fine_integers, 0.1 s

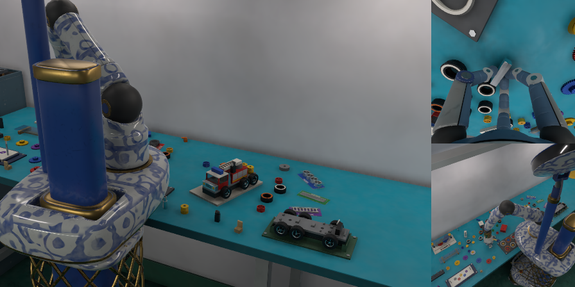R 320 333 19, 0 0 -100, 0 100 0, 10, tips 0 -19 147, 8 7 145, -6 6 144. Base. Camera -1038 -637 757, 88 29 -39, 33 -94 2
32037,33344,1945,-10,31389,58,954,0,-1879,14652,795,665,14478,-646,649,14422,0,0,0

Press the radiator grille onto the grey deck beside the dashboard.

31956,33568,2118,-9,31390,58,0,0,-1026,14269,216,75,14082,-158,73,14092,-13,9,0
